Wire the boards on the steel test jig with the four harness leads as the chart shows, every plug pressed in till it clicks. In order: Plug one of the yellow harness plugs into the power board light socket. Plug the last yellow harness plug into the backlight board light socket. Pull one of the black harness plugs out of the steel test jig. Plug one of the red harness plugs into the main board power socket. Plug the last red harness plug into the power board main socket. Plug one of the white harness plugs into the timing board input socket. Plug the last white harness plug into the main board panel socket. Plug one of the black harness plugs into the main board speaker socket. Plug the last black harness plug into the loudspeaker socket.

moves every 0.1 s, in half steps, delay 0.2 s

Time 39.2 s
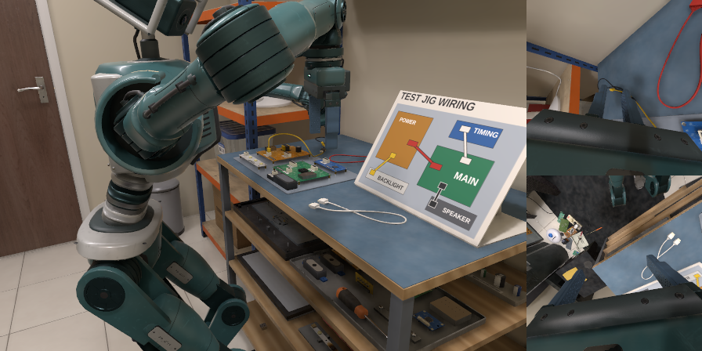C520 R524549424500600500490500599110e493507357 L558575595541553574506580440026e473540595

L498520531484448464500
L500522530483448462500
L500524534483448462500
L498526536486448463500e517502488
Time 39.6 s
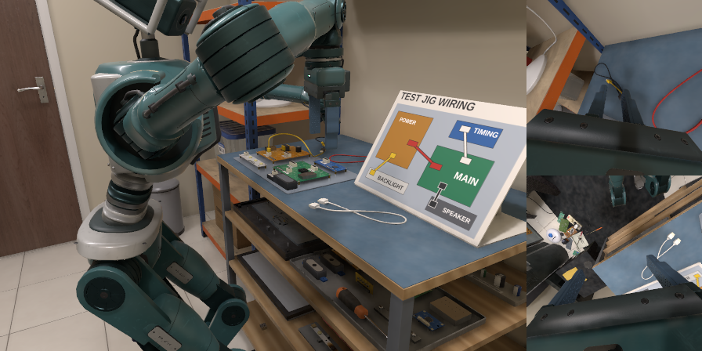C520 R524549424500600500490500599110e493507357 L557579601525555580550563441026e477543592

L501528538488448463500e520502485
L501528540487446461500
L501532542485446461500
L499532544488448463500
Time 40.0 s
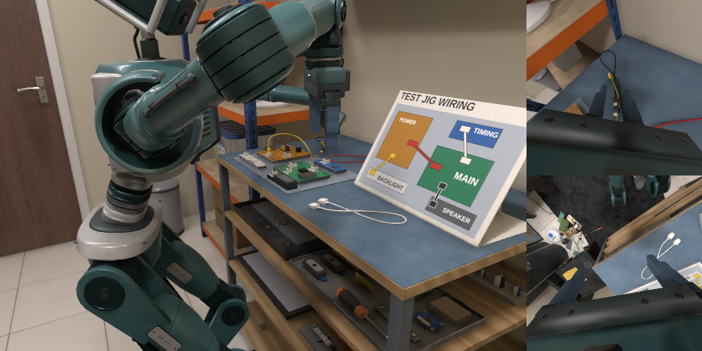C520 R524549424500600500490500599110e493507357 L557585609509560580585537462026e482545589

L501530542488454469500
L502528536491462475500
L501520526494472481500
L500512514496482486500
